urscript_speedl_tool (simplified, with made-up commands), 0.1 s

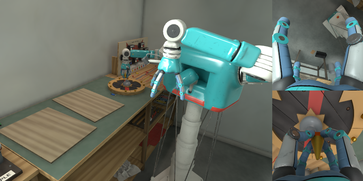R -63 540 1522, 0 100 0, -88 0 48, 21, tips 0 -17 122, 17 0 122, 0 17 122, -17 0 122. L 131 262 618, 0 100 0, -65 0 76, 126, tips 0 73 123, 73 0 123, 0 -73 123, -73 0 123. Base. Camera 1504, 3 40 92, 100 -7 0

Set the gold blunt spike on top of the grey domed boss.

right: speedl(in_tool([-0.084, 0.001, -0.003, 0.02, -0.03, -0.38]), a=5)
right: rq_move(243)
right: set_thumb([0.000, 0.000, 0.000])
right: set_index([0.000, 0.000, 0.000])
right: set_middle([0.000, 0.000, 0.000])
right: set_ring([0.000, 0.000, 0.000])
left: speedl(in_tool([0.000, 0.000, 0.000, 0.00, 0.00, 0.00]), a=5)
left: rq_move(0)
left: set_thumb([0.000, 0.000, 0.000])
left: set_index([0.000, 0.000, 0.000])
left: set_middle([0.000, 0.000, 0.000])
left: set_ring([0.000, 0.000, 0.000])
set_base([0.000, 0.000, 0.00])
